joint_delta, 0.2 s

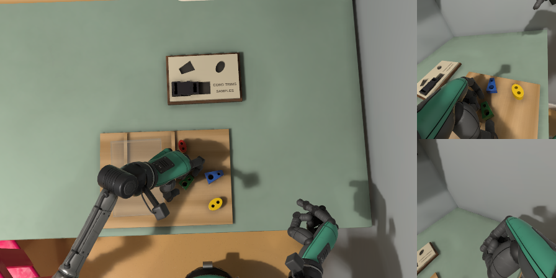R joints 47 -1 -79 98 -5 -62 120, 392 286 141, 9 80 -59, 99 -12 0, 0, tips 21 44 80, 17 48 124, 6 44 74, -10 40 66, -22 39 60. L joints -47 17 53 120 77 -62 -19, 221 461 24, 7 -33 -94, -97 -23 1, 28, tips 16 -17 107, 16 -76 107, 7 -44 74, -10 -40 66, -21 -39 60. Torso joints 281. Base. Camera 177 302 1352, 10 16 -98, 85 -53 0

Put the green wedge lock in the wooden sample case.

R500500500501500500500500t500500500i500500500m500500500r500500500l501500501 L506498488487495510488501t500500500i500499500m500500500r500500500l500500500
